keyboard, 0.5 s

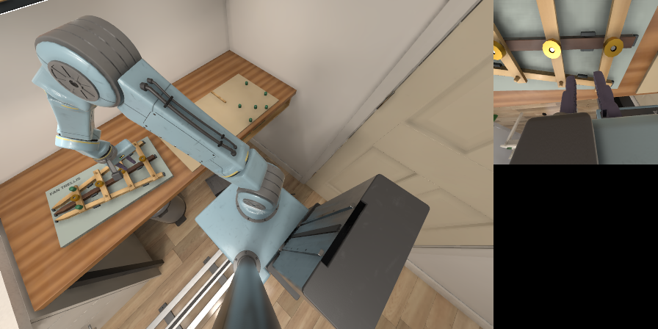R -468 572 271, 0 100 0, 64 0 76, 25. Base. Camera 1546, 0 90 44, 100 0 0

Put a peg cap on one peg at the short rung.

> d102 f3 w93
